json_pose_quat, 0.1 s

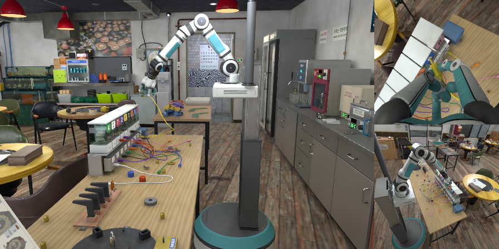R 666 13 1197, 46 -27 -85, -80 30 -53, 39, tips 0 28 100, 13 -1 144, 16 22 108, -16 22 108, -13 -1 144. Base. Camera 106 2040 1418, 12 -97 -21, -99 -12 -1
{"arm": {"position": [0.666, 0.013, 1.197], "rotation": [0.118, -0.538, 0.796, -0.251], "gripper": 0.039, "thumb": [0.000, 0.028, 0.100], "index": [0.013, -0.001, 0.144], "middle": [0.016, 0.022, 0.108], "ring": [-0.016, 0.022, 0.108], "little": [-0.013, -0.001, 0.144]}, "base": [0.000, 0.000, 0.000]}

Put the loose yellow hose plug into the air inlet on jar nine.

{"arm": {"position": [0.674, 0.051, 1.233], "rotation": [0.122, -0.563, 0.778, -0.250], "gripper": 0.038, "thumb": [0.000, 0.028, 0.099], "index": [-0.003, 0.001, 0.134], "middle": [0.015, 0.022, 0.109], "little": [0.003, 0.001, 0.135]}}
